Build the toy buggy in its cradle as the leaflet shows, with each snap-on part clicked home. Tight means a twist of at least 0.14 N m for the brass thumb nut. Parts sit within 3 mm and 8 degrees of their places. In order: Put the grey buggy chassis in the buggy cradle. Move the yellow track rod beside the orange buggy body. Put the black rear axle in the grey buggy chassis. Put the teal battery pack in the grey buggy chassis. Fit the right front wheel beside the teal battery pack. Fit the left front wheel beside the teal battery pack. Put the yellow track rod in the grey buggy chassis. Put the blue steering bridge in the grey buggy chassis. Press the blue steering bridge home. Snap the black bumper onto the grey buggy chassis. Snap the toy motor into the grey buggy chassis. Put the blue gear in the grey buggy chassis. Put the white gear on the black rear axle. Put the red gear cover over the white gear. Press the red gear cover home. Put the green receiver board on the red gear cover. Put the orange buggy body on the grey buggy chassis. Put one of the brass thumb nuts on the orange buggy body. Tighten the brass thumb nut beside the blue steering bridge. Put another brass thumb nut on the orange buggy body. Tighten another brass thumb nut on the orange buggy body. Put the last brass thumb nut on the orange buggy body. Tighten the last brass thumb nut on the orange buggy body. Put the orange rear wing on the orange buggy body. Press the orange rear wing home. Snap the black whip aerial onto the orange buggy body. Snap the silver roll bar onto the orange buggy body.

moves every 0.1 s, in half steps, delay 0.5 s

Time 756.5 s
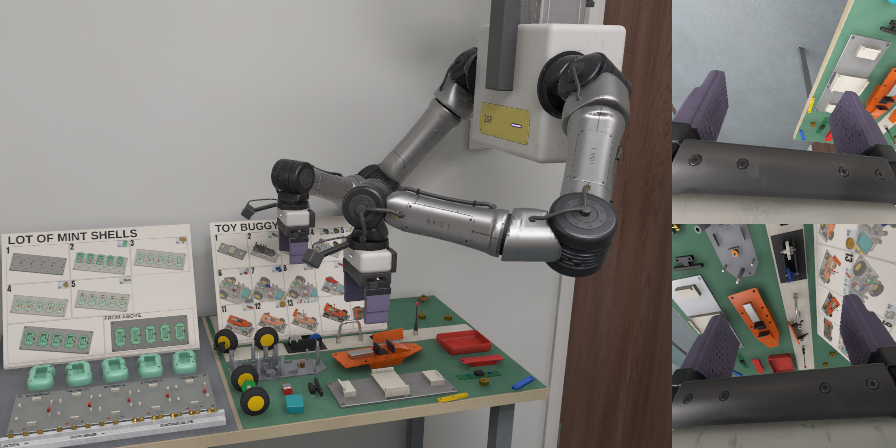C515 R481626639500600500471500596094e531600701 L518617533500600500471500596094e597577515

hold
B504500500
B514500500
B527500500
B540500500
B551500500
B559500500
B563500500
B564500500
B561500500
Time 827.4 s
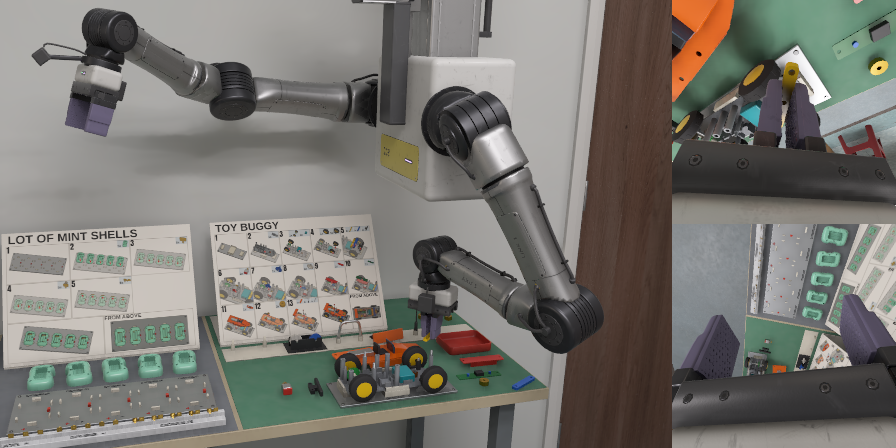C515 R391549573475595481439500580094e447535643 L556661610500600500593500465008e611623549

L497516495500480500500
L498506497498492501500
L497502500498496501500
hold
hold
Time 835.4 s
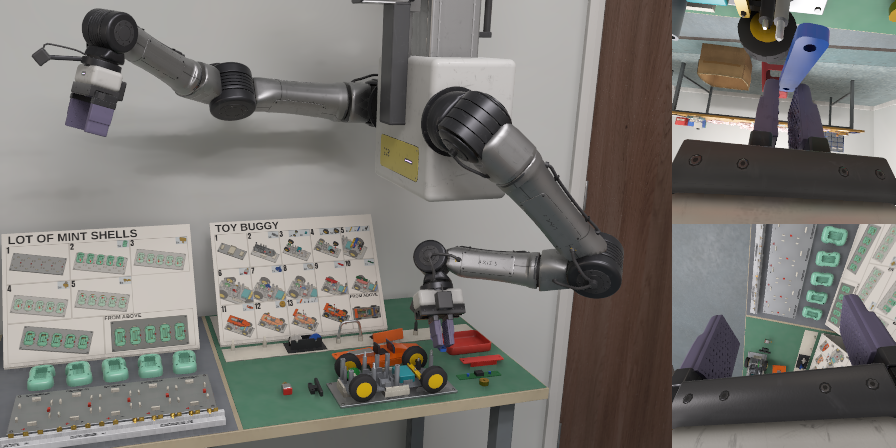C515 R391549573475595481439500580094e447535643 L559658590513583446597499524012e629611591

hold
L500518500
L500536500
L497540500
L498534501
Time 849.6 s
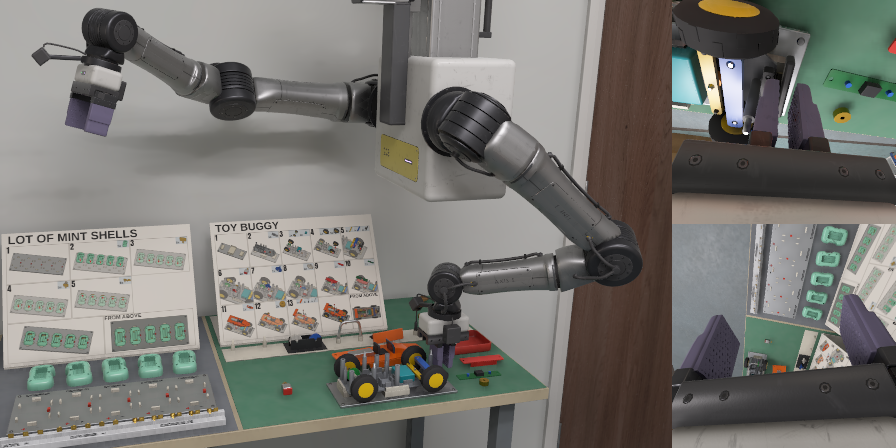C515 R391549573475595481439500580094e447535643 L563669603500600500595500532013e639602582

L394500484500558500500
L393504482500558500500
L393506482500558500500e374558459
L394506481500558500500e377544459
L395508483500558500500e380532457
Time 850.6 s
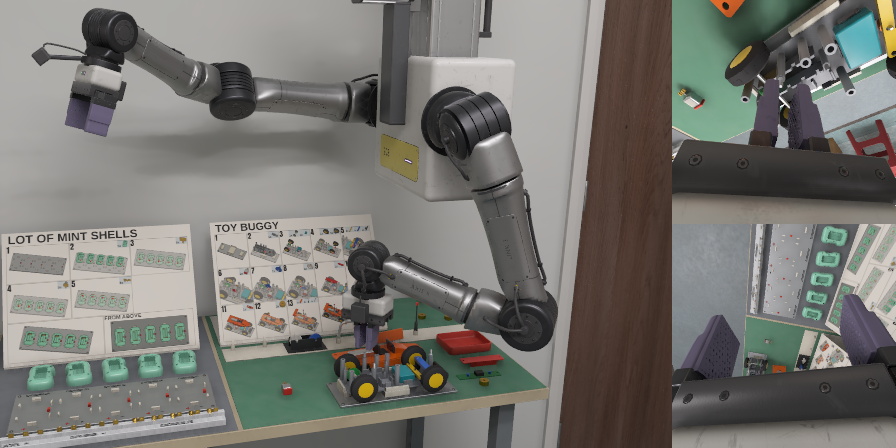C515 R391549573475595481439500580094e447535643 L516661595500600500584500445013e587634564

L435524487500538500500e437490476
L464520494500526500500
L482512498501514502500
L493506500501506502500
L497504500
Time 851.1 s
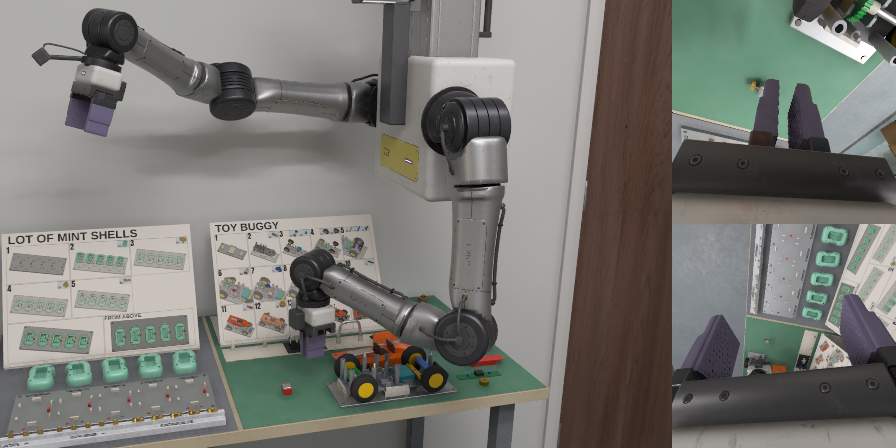C515 R391548573475595481439500580094e447535643 L487666590500600500540500408013e558635553

hold
hold
hold
L497508500500500500535
L494518499
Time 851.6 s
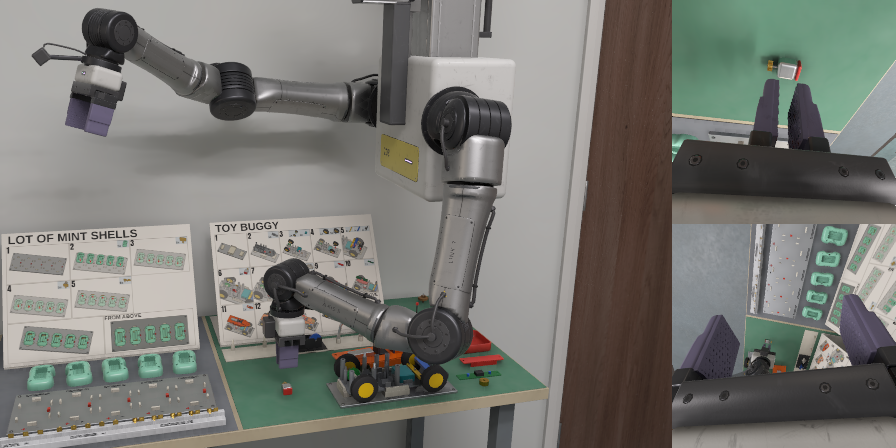C515 R391549573475595481439500580094e447535643 L481669589500600500528500404013e553634551

L493524497500498500500
L493524497
L493522497500498500500
L492522499500498500500
L492524499
L494524499500498500500
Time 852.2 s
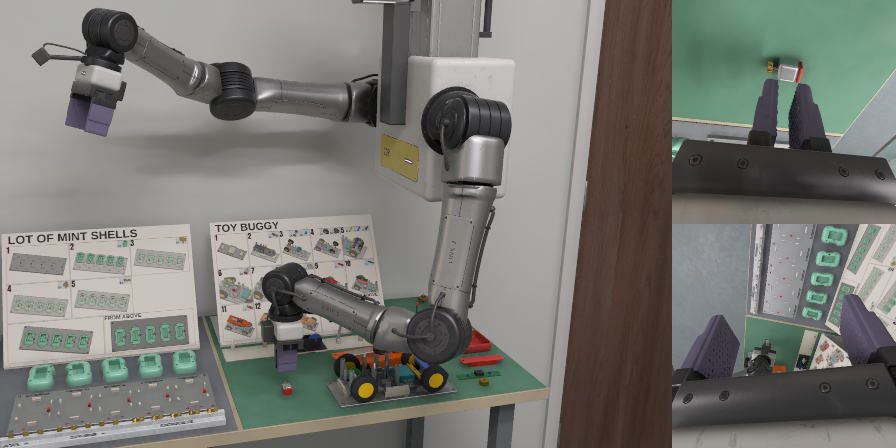C515 R391549573475595481439500580094e447535643 L480672588500600500528500404023e552634551

L497522500
L499520498
L500516500
L500508500
hold
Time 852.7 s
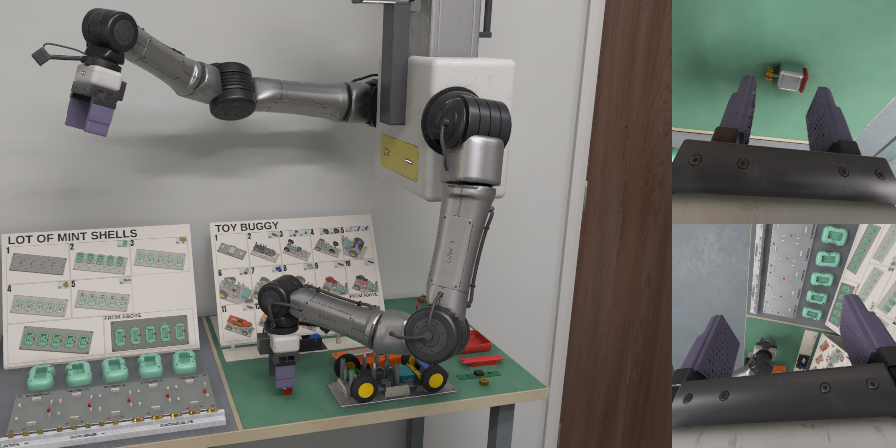C515 R391549573475595481439500580094e447535643 L478679588500600500530500405048e551634552

hold
hold
L500502500500500500477
hold
L500500500
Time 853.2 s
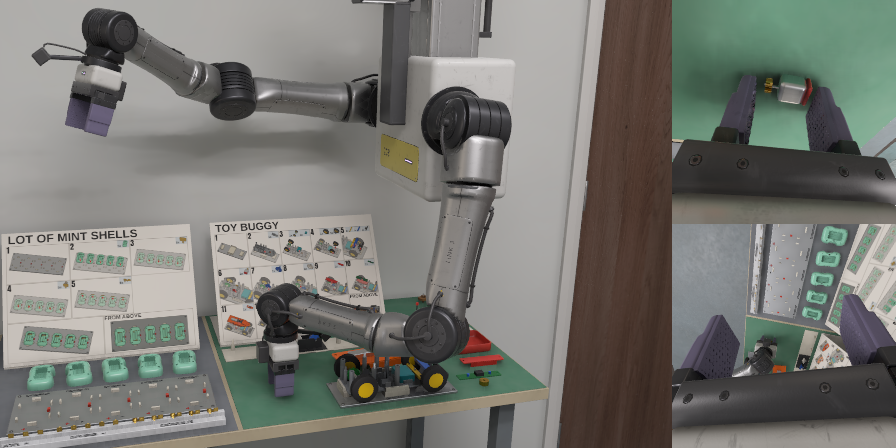C515 R391549573475595481439500580094e447535643 L478682588500600500530500405048e551634552

hold
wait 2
L504488499e508502504
L512464499
L534446500500498500500
L565438499
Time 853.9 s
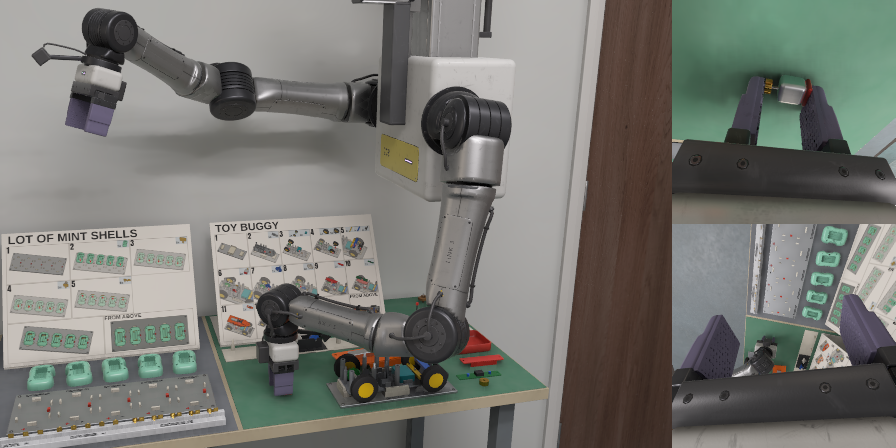C515 R391549573475595481439500580094e447535643 L478682588500600500530500405035e551634552

L589440499500498500500
L600446501500496500500e579498484
L603454501e584496488
L606462502500498497500e586490484
L609472499500498497500e590484479
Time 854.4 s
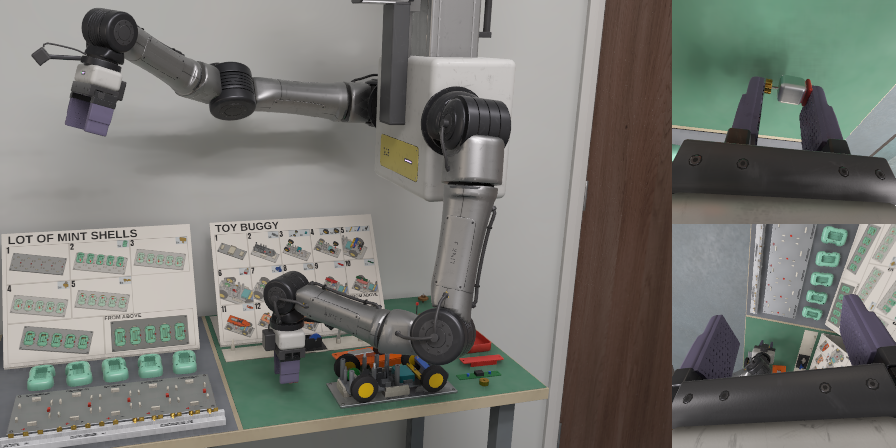C515 R391548573475595481439500580094e447535643 L488670588499600500531500405035e557634550

L613482497499496498500e596476477
L598498500e587474478
L569516501500498500500e563478483
L537522501e539486490
L519516499
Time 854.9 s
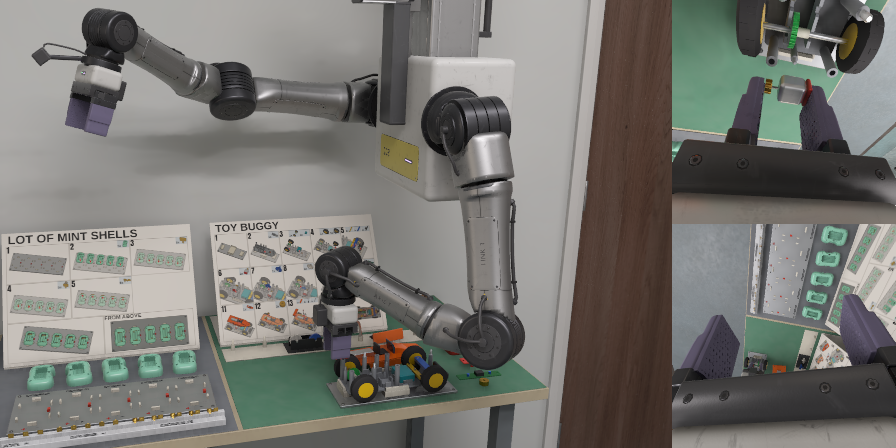C515 R391548573475595481439500580094e447535643 L512660588500600500533500406035e580632545

L507508500
hold
L500500500
hold
hold
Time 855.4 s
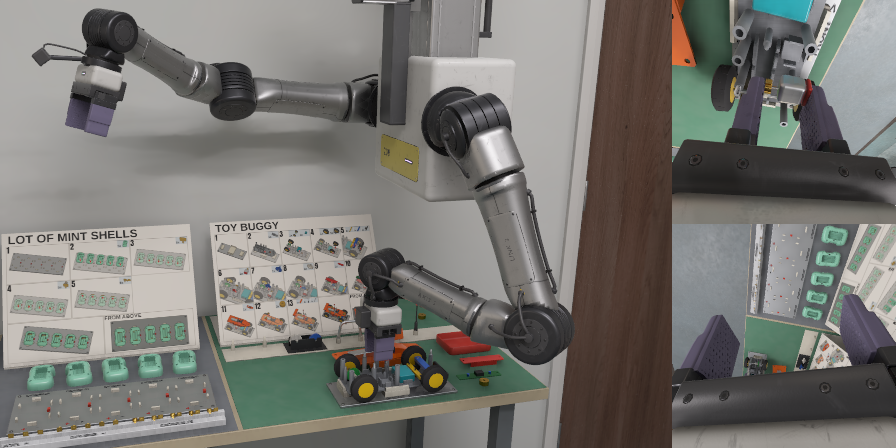C515 R391549573475595481439500580094e447535643 L529663588500600500535500406035e595627541

L500516500
L499530498
L500532500
L500528500
L500524503
L500518503
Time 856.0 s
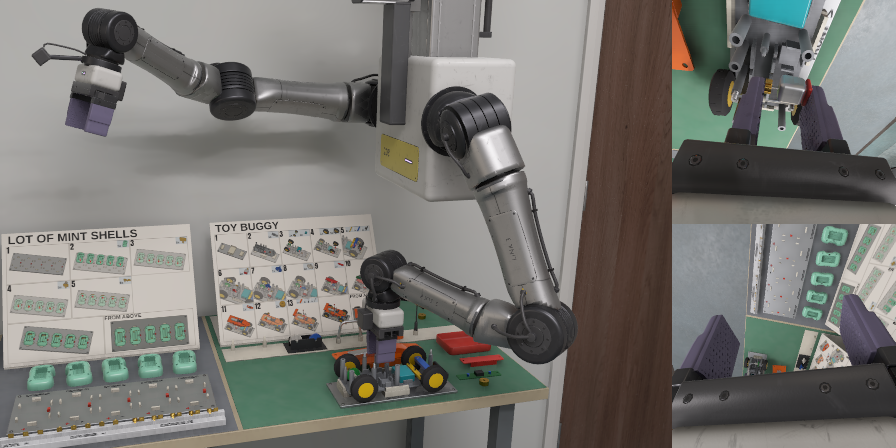C515 R391549573475595481439500580094e447535643 L529664588500600500535500406035e595627541

L498514501
L500512500
L502512499
L500510500
L500506500
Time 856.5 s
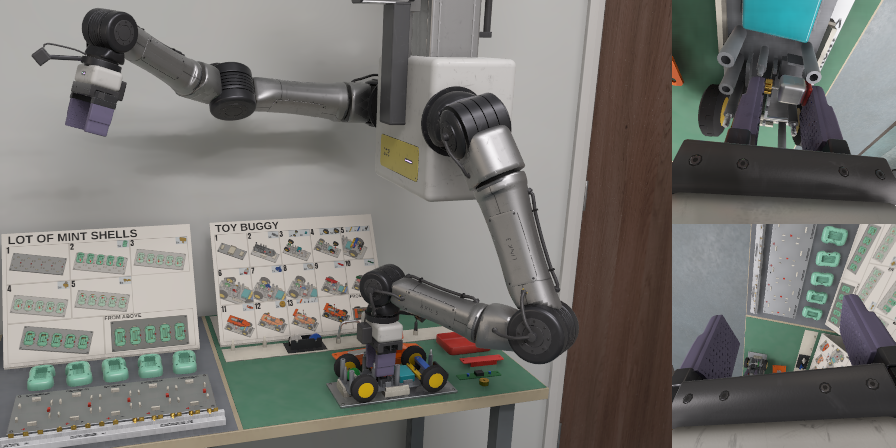C515 R391549573475595481439500580094e447535643 L529671588500600500535500406035e595627541

hold
hold
hold
L500506500
L500512500
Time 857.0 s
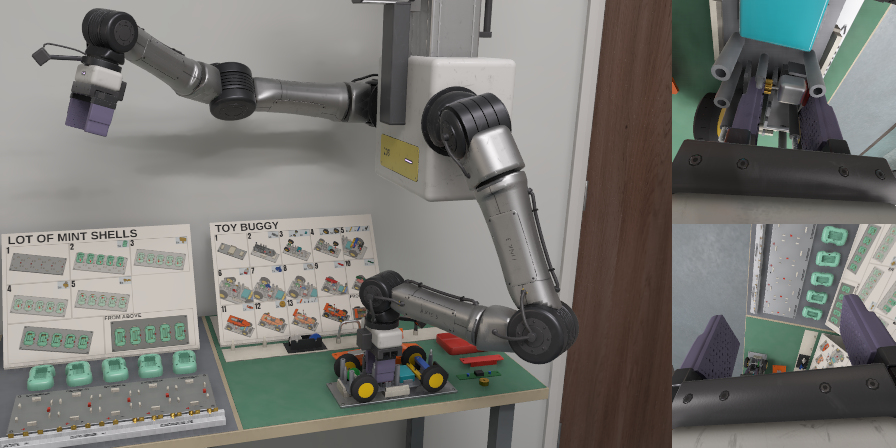C515 R391549573475595481439500580094e447535643 L529674588500600500535500406035e595627541

L500516500e503502508
L499518498
hold
hold
L499512498498500501500
L499504498
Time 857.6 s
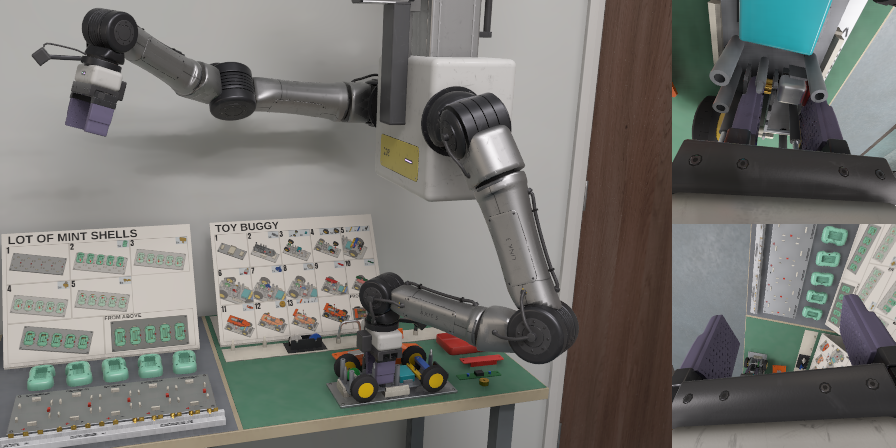C515 R391548573475595481439500580094e447535643 L529675588500600500535500406035e596627541

L499502498
L499500498
hold
hold
hold
L499500498500500500510
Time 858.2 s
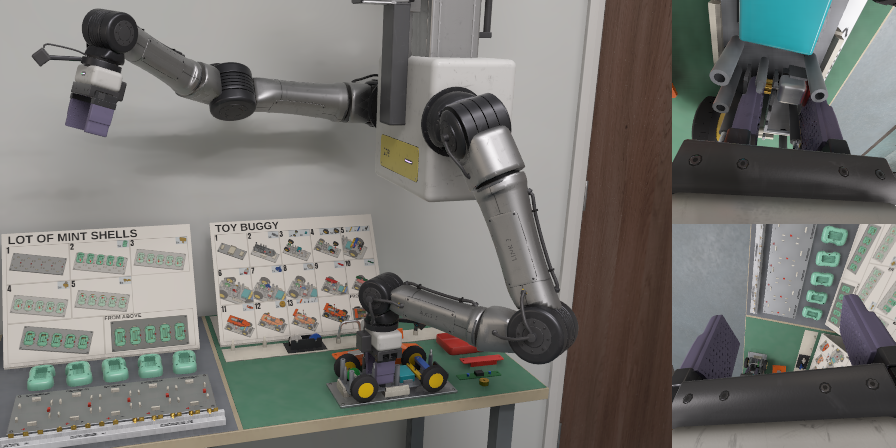C515 R391549573475595481439500580094e447535643 L529675588500600500535500406035e596627541

L499500498500500500504
hold
L499500498500500503500
L500494500
L501482502
L501460502
L498434501
L486432522e477516526
